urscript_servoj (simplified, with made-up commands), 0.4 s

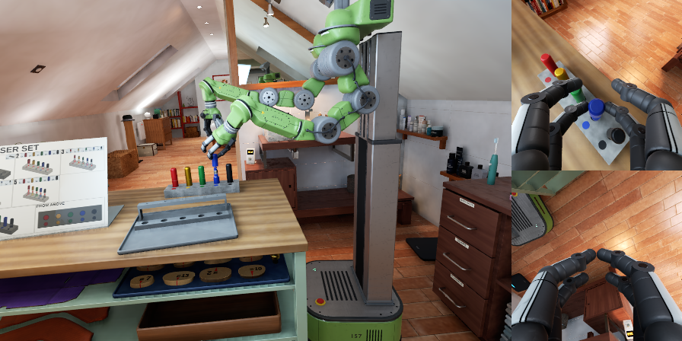R joints -3 35 51 24 117 143 144, 645 -199 176, -1 -11 -99, 94 -33 3, 0, tips 18 -8 146, 18 8 147, -18 20 147, -18 -20 147. L joints 15 -32 76 71 65 -98 74, 568 179 159, 61 -43 -67, -59 -81 -1, 37, tips 18 26 147, 18 -26 147, -18 -17 147, -18 18 148. Torso joints 724. Base. Camera 284 1288 369, 10 -96 -25, -99 -9 -7
right: servoj([-0.0452, 0.6053, 0.8970, 0.4197, 2.0440, 2.5002, 2.5061])
right: rq_move(255)
right: set_thumb([0.018, -0.008, 0.146])
right: set_index([0.018, 0.008, 0.147])
right: set_middle([-0.018, 0.020, 0.147])
right: set_ring([-0.018, -0.020, 0.147])
left: servoj([0.2636, -0.5585, 1.3223, 1.2445, 1.1413, -1.7042, 1.2854])
left: rq_move(181)
left: set_thumb([0.018, 0.026, 0.147])
left: set_index([0.018, -0.026, 0.147])
left: set_middle([-0.018, -0.017, 0.147])
left: set_ring([-0.018, 0.018, 0.148])
set_torso([0.724])
set_base([0.000, 0.000, 0.0000])

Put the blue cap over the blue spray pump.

right: set_middle([-0.018, 0.020, 0.148])
left: servoj([0.2629, -0.5577, 1.2809, 1.2391, 1.1263, -1.6566, 1.2386])
left: set_middle([-0.018, -0.009, 0.145])
left: set_ring([-0.018, 0.009, 0.145])
